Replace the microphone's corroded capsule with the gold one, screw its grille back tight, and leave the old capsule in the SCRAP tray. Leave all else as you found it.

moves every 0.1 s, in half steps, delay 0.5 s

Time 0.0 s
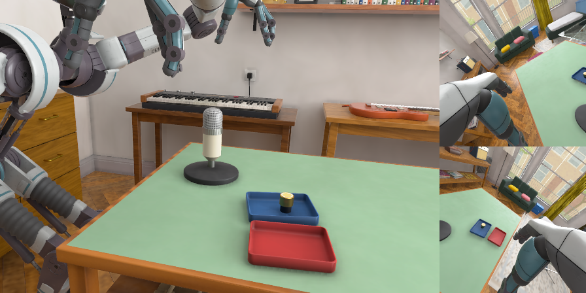C517 R467506371500600499599500486119t521486652i530630654m506630655e351518354 L517496510500600500401500516119t521514652i530370654m506370654e479478624

hold
R503502510500506500500t500503501i500497501m500496500 L497510495494500501500t500497501i500503501m500504500
R509504525500516500500t500507501i500493501m500493500 L491524485486498502500t500493501i500507501m500507500
R516508541500526500500t500510501i500490501m500490500 L485542473476496501500t500490501i500510501m500510500
R521508552500534500500t500511501i500489500m500489500 L482556465468496503500t500489500i500511500m500511500
R521510554500536500500t500510500i500490500m500489500 L478566460462496503500t500490500i500510500m500511500
R521510557500538500500t500511500i500490500m500489500 L476570459460494502500t500490500i500510500m500511500e508570529
R521512557500538500500t500510500i500490500m500489500 L476570456460494502500t500489500i500510500m500511500e506566525
R521510557500536500500t500510500i500489500m500489500 L476572456459494504500t500489500i500510500m500511500
R521510557501536498500t500503500i500499500m500499500 L475570455459496504500t500489500i500505500m500503500
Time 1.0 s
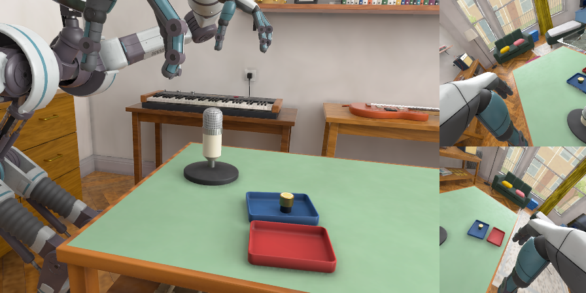C517 R469507377500600500596500473106t521495653i530620655m506622654e351515354 L514502505500599488401501514106t522505653i530380655m506378654e480483625

R523514558500536500500t501516499i500492499m500495499 L475574457459496504500t499500500i500499500m500501500
R523512558500538500500t500499500i500499500m500498500 L476574456459494504500t499500500i500501500m500502500e504586511
R523512558500538500500t500501500i500496500m500495500 L476574456459494504500t500494500i500505500
R522512560501538498500t500505500i500495500 L475574455460494502500t501480498i500514499m500507499
R523512558500536500500t500501500i500499500e559412541 L473574453460496502500t500499500i500501500m500501500
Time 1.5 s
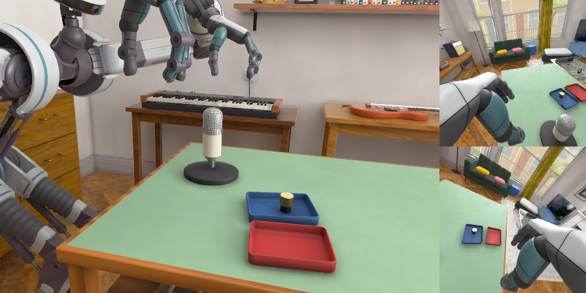C517 R474510391499600500582500443074t521510654i530604655m506605654e354497356 L508519493499590455400503508074t522489653i530395655m506395654e482500631

R523514561500536500500 L474574452459496504500
R524514560500536500500 L477574454459494504500e491622485
R523514561500538500500 L480564461465494503500t500505500e489612481
R525514563500538500500 L483548469473496502500
R523516564500536500500 L488530480484498500500
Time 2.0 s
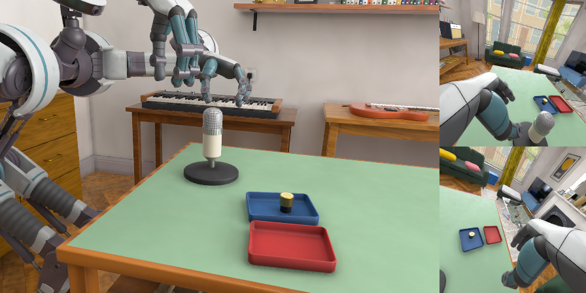C517 R479513406500600500559500419063t522517653i530599655m506601654e365473364 L502536480500569428400502503055t522477653i530404654m506399654e484523633

R523516564500536500500
R523518564502538501500
R525516565502538501500
R525518565500536500500
R527518567500536500500e578476566
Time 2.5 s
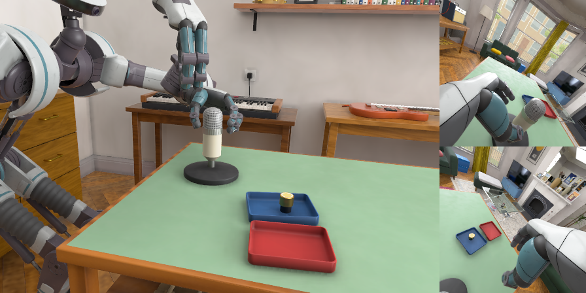C517 R485517422500600499529499404065t522515653i530601655m506601654e383452378 L497550469501545411400500499068t521486653i530398655m506398654e482551629

R525520565500536500500e582496554
R525520565502536501500e593532527
R522520556502532501500e589558503
R518516542502524501500e572562493 L501502498
R511510524500514500500e545544495
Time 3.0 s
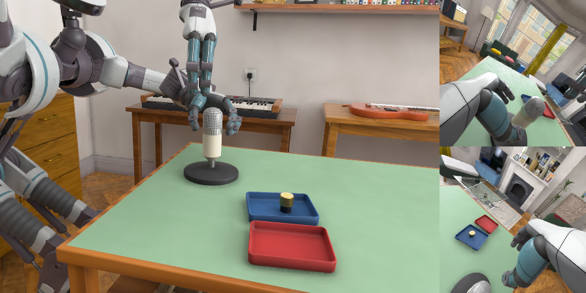C517 R492522440500600499493499400065t522515653i530601655m506601654e407439400 L496551469501544410400500499068t521486653i530398655m506398654e481554628

R504502511501506498500
hold
hold
R500504500 L500502497t500499500
R502516504e510510497 L501508488t500497500i500503500m500503500
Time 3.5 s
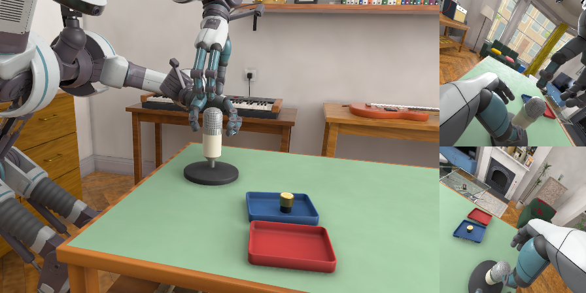C517 R497526453500600499470499405065t522515653i530601655m506601654e424447404 L497552469501544410400500498068t521486653i530398655m506398654e481554628

R502530507500502500500t500506500i500496500m500498500e520520498 L500516477t501494500m500502500
R504546508502506501500t500501500i500499500m500499500e528530497 L498522463t500499500i500501500m500501500
R504556508502508501500t500503500i500498500m500499500e531536496 L497528455t500498500i500501500m500501500
R502556507500510500500t500511498i500492499m500495499e531536496 L499526456t500501500
R502548504500512500500t499500500i500499500m500498500e525532497 L500522462
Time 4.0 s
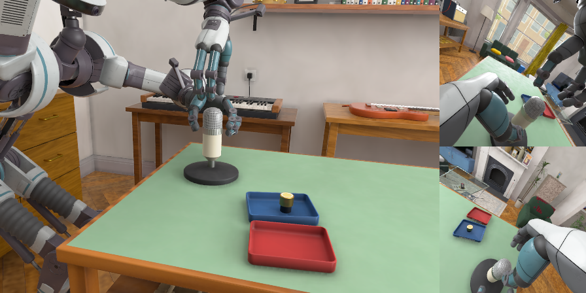C517 R497527454501600500468500405065t522515653i530601655m506601654e426450403 L496551468501544410400500499068t521486653i530398655m506398654e481554628

R500538503500512500500t500498500e520524498 L499516469
R500530500500512500500e515522497 L497514478
R500516500 L498508486
Rm500501500 L501504496
hold
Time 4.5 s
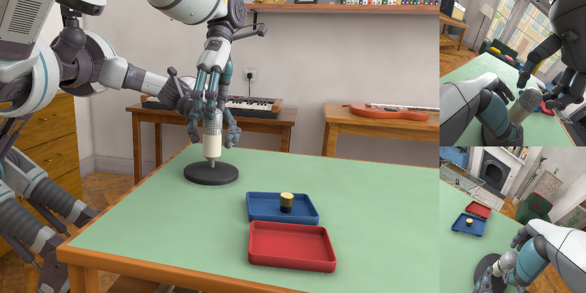C517 R498539456500600500463500407053t522523653i530595654m506598654e432457402 L496557459501544410400500499062t521483653i530400655m506400654e484559619

hold
hold
hold
Rt500504500i500496500m500497500 Lt500497500i500504500m500504500
Rt500507500i500493500m500493500 Lt500493500i500507500m500507500
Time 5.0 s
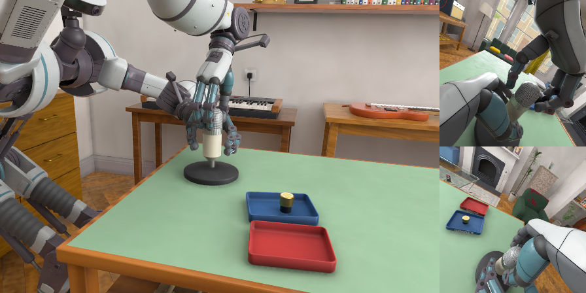C517 R498544456500600500457500410059t521518653i530598655m506598654e436461402 L496560455501544410400500499062t521483653i530400655m506400654e485562614

Rt500510500i500490500m500490500 Lt500490500i500510500m500510500
Rt500511500i500489500m500489500 Lt500489500i500511500m500511500
Rt500506500i500499500m500494500 Lt500490500i500511500m500511500
Rt500505499i500495499m500499499 Lt500499500i500502499m500501499
Rt502518495i500486496m500495497 Lt501489498i500509498m500504498
Rt503531490i500476493m500490496 Lt502474493i500518495m500508496
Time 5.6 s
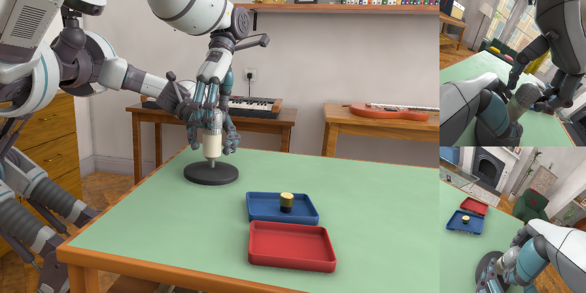C517 R498544456500600500457500410051t522522653i530593655m506594654e436461402 L496560455501544410400500499054t521479653i530405655m506405654e485561614

Rt503532489i499476493m500488496 Lt503464488i500525492m500513495
Rt503534488i499473492m501486496 Lt503466489m500513496
Rt503534489 Lt503464488i499527492m500516496
hold
Lm501515496
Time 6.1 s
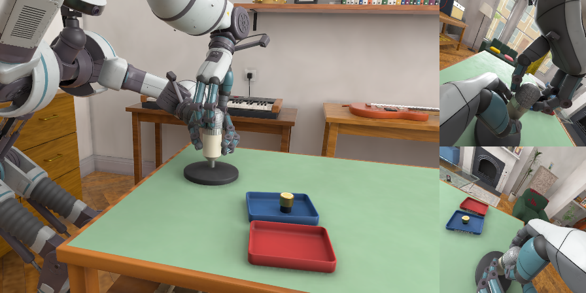C517 R498544456500600500457500410039t522530653i530589655m506590654e436461402 L496560455501544410400500499042t522472653i530411655m506410654e485561614

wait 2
R497498500500486500500 L499502502
R497498500500468500500 L499506502
R497498500500436500500e474502472 L499508502
R500498500500408500500 L499510502
R502498501500390500500e441514439 L499512502
R500498503500386497500 L499514502
R499498502500388497500e419538416
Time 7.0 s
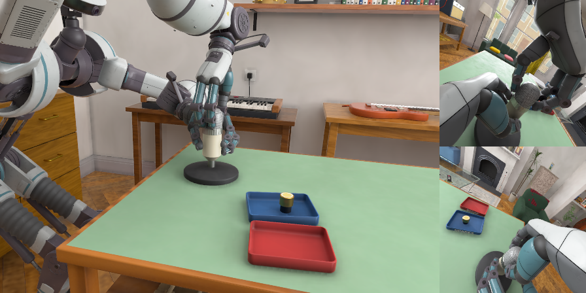C517 R498544456500600500462500407038t523530653i530588654m506588654e434461401 L496560455501544410400500499039t522471653i530412655m506411654e485562614

R499498502501388498500
R500498500501390498500
R500498500501392498500
R500498500501400498500
R500500500501406498500
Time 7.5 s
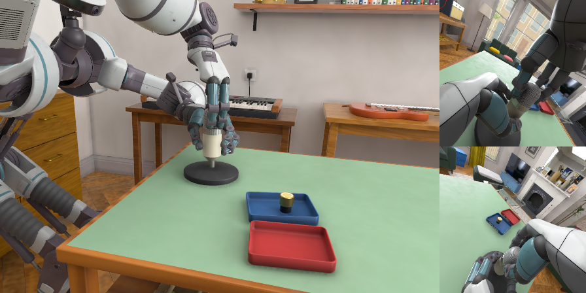C517 R497544456499600500535500406037t523530653i530588654m505588654e424463390 L496560455501544410400501499039t523471653i531412655m507411654e484562614

R500500500503412500500t501534488i499475493
R501500498503418500500
R503500500503422500500e468550473
R501500498503424500500
R501500498504426501500
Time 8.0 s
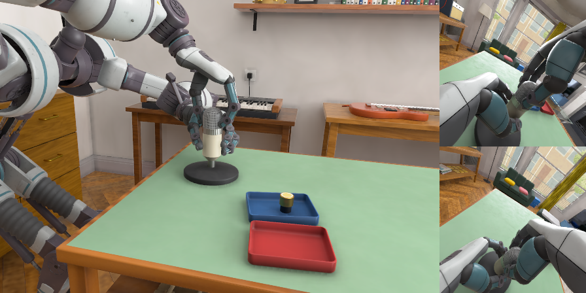C517 R496544456499600499597500474037t523530653i530588654m505588654e402477370 L496560455501544410400501499039t523471653i531412655m507411654e484562615

R503500500503426500500
R503500500502424501500
R503500500502422501500e538520507
R503500500500422503500
R503500500500426503500t502535489i499477493m501489497
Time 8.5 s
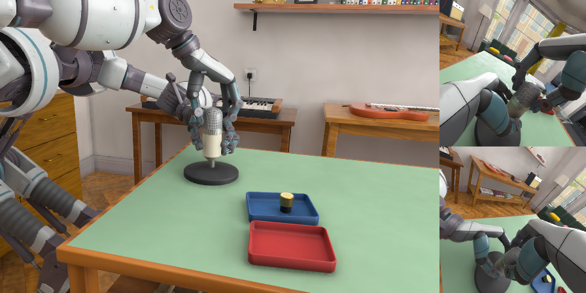C517 R496544456500600499589501545038t521529653i530587654m506588654e392489362 L496560455501544410400501499039t523471653i531412655m507411654e484562614

R502500501500434503500e553510516
R502500501502456501500
R503500502500480503500
R502500504500494503500t502534490i499478494m501490497
Lt500465488
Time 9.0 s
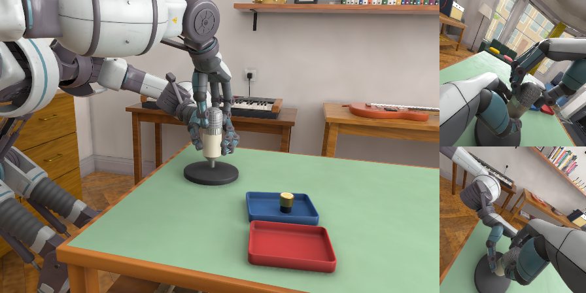C517 R496544456501600499542500591038t521529653i530587654m506588654e398494363 L496560455502544410400501499039t523471653i531412655m507411654e484562614

hold
Rt502530491i499481495m500491497
R502500501t500514497i499492498m500496499
Rt500501500i500501500m500501500
R502500501500502503500t500499500
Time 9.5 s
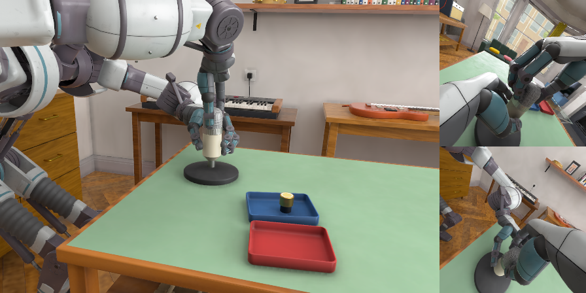C517 R496544455501600500510500600038t522528653i531586654m506587654e405495365 L496560455502544410400501499039t523471653i531412655m507411654e484562614

Ri500501500m500501500
R500500500499502502500t500500499m500501500
R500500500500504500500t500499500i500502500m500502500
R500500500500518500500t500495500i500506500m500505500
R502502501502538501500t500493500i499508500m500507500
R502500501500558500500t500495500i499505500m500505500
R500500503500570500500t500499500m500502500
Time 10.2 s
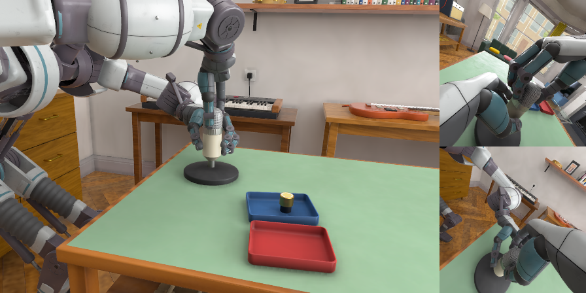C517 R496543456500600500510500599042t522525653i531588655m506589654e405495365 L496560455501544410400501499039t523471653i531412655m507411654e484562614

R500498503501578498500e450490486
R500500503501578498500
R502500501501576498500
R503500502501576498500
R503500502500576500500e498470509
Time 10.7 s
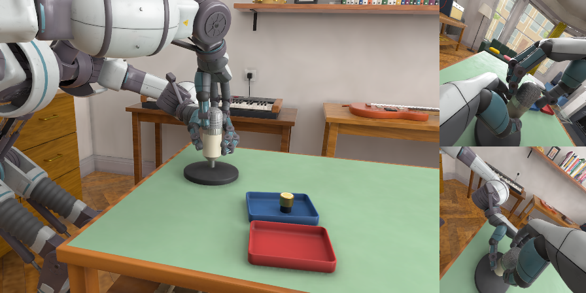C517 R496543456500600500540501592055t521519653i530595655m506596655e400494364 L496560455501544410400501499039t523471653i531412655m507411654e484562614

R503500502498578499500
R503502502498580499500
R503502502498584499500e542452530
R503500502500590500500e562456538
R504500501499596502500
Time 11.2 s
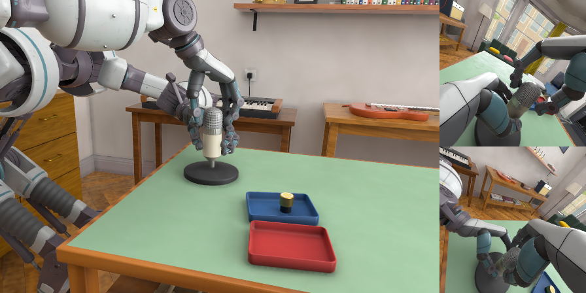C517 R496543456500600501589500547054t522521653i530595655m506595655e391489362 L496560455501544410400501499039t523471653i531412655m507411654e484562614

R506500499497600500500
R504502501496604502500e593424583
R503502500496608502500
R503502500498610503500e594448591
R504500498498610503500 Lt499465488
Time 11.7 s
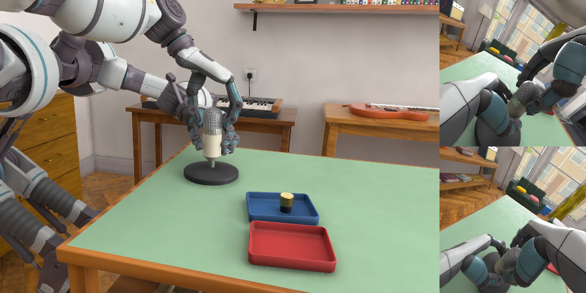C517 R497543456500600502597500475054t522521653i530595655m506595655e399479368 L496560455502544410400501499039t523471653i531412655m507411654e484562614

R502502497498610503500e578476579
R501500498498608503500
R501502498498594503500e553494552
R500500500498574503500
R500502500498544503500e525508517
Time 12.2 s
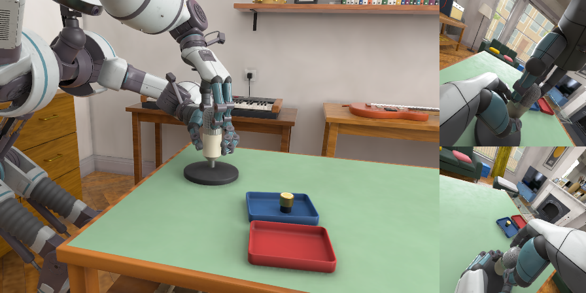C517 R497544456501600502538502407054t522521653i530595655m506595655e420463387 L496560455502544410400501499039t523471653i531412655m507411654e484562614

R500500500499518502500
hold
hold
Rt500501500i500499500m500499500
R503502500t500505500i500495500m500495500
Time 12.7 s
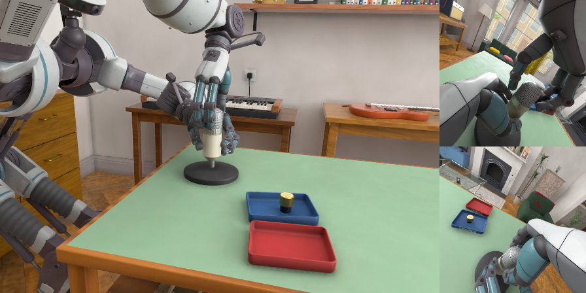C517 R497543455501600500460501408054t522521653i530595655m506595655e434459401 L496560455501544410400501499039t523471653i531412655m507411654e484562614

hold
R503502500500494500500t500505500i500495500m500495500
R502500501500476500500t500504500i500495500m500495500
R502500501500454500500i500499500
R499500502500426500500t500503500m500499500e469504468
R502500501500404500500t500504499i500495499m500498499
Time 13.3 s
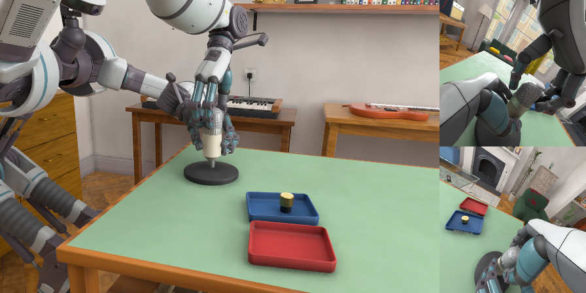C517 R497543455500600500457500410049t522523653i530593655m506593655e435460402 L496560455501544410400501499039t523471653i531412655m507411654e484562614

R502500501500394500500t501515497i500487497m500494498e439518435
R500500503501392498500t502525494i500480495m501490497
R500500503501392498500t502525494e419542416
R499498502501392498500m501490497
R499498502501394498500t502522495i499484497m500491498
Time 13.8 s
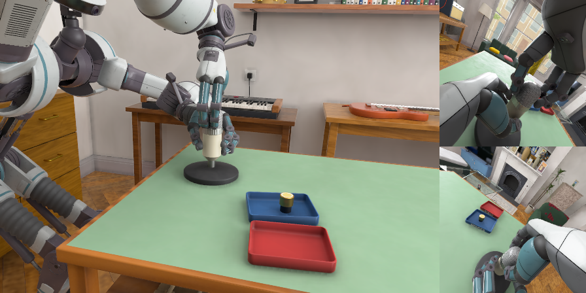C517 R497544456499600500495500400042t522527653i530591655m506589655e432460398 L496560455501544410400501499039t523471653i531412655m507411654e484562614

R499498502502396497500t502519496i499486497m500492498e407576417
R499498502504400498500t503517496i499487497e412568431
R498500499503406500500t503515497i499489498m501493498
R500500500503412500500t503513497i499490498m501494498 Lt498465488
R500500500503418500500t502512498i500491498m501495498
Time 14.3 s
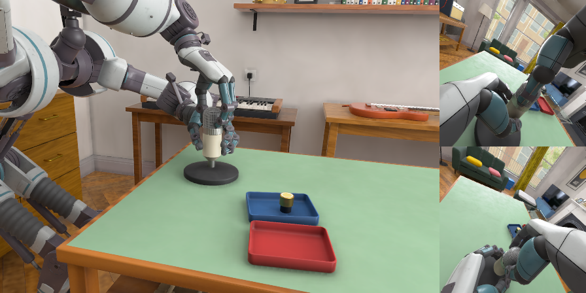C517 R497544456499600499578500438038t521529653i531588654m506588654e414468380 L496560455501544410400501499039t523471653i531412655m507411654e484562614

R500500500503420500500t502510498i500492498e473548476
R500500500501422498500
R498500499503424500500t502511498
R498500499502426501500t502514498i500491499
R500500500500424500500t502515497i500490498e529522502
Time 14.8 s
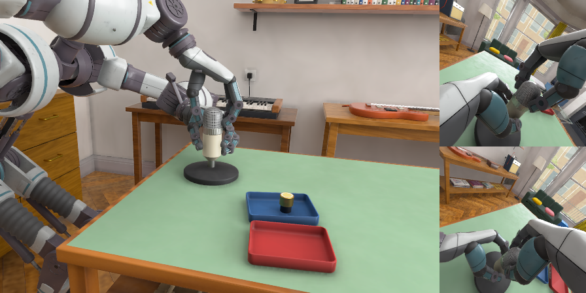C517 R496543456500600499599501517039t521528653i530588655m506587655e395482365 L496560455501544410400501499039t523471653i531412655m507411654e484562614

R500500500500420500500m500494499
R498500499500422500500t502514497
R500500500499428502500i499491498m500495499
R500500500499440502500t502513497
R500500500500466503500t502512498i499492498e531510509
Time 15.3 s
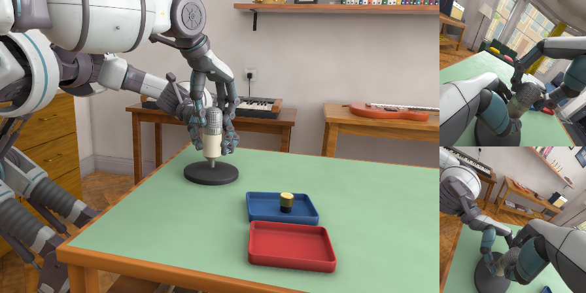C517 R496543456500600500566500575039t521528653i530588655m506587654e393491362 L496560455502544410400501499039t523471653i531412655m507411654e484562614

R500500500502488501500t502512498
Rm501496499
hold
Rt501509499i500495499m500497499
Rt500503500i500499500m500499500
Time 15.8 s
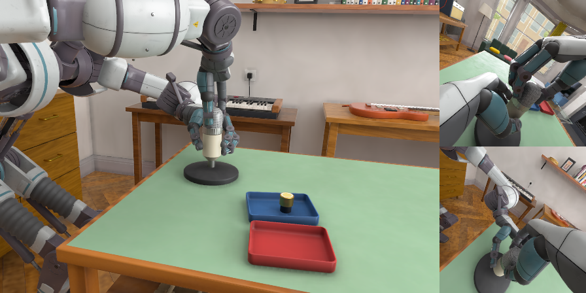C517 R496543456501600500512500599039t522527653i530588655m505587655e404494365 L496560455501544410400501499039t523471653i531412655m507411654e484562614

R498500499497502500500t500499500i500501500m500501500
Rm500501500
R500502500500502500500t500499500i500501500m500501500
Rt500499500i500501500m500501500
R501502498500506500500t500497500i500503500m500503500
R503500500500524500500t500494500i500506500m500508499
R502500501500546500500t500496500i500505500
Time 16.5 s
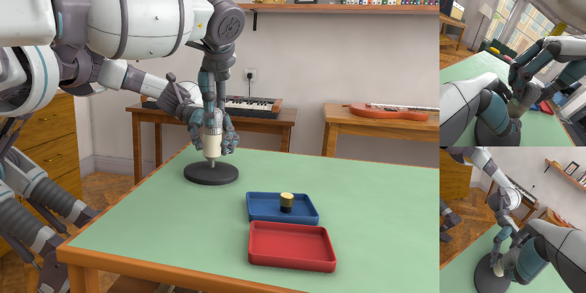C517 R496543455500600500510500599041t522526653i530589655m505588655e405495365 L496560455501544410400501499039t523471653i531412655m507411654e484562614

R500500500500564500500m500504500
R502500501500576500500
R502500501501580498500
R502500504501578498500e464482494
R502500504501576498500
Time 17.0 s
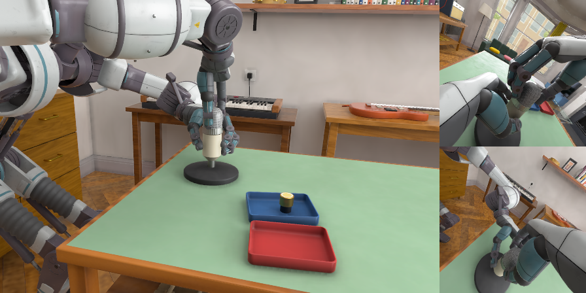C517 R496543456500600500517500598049t522523653i530592655m505592655e404495365 L496560455501544410400501499039t523471653i531412655m507411654e484562614

R503500502500576497500
R503498502500576497500e501468511
R503498502498576499500
R504500501500580500500
R504500501498584499500e548454533
